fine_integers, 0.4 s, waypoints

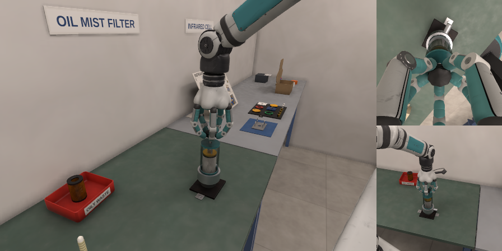R 537 40 199, 0 0 -100, -99 14 0, 28, tips 0 -21 145, 21 -6 145, 13 19 145, -14 19 145, -21 -7 145. Base. Camera 152 486 483, 67 -62 -40, -67 -74 1
53660,4023,19917,20592,-23718,42,2819,0,-2063,14482,2052,-597,14492,1293,1851,14508,-1359,1866,14484,-2117,-660,14490,0,0,0

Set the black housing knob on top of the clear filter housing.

53622,4029,19628,20590,-23719,38,1434,0,700,12607,-1460,1088,11589,-924,-1687,11159,865,-1627,11277,1392,1122,11491,-40,-54,0
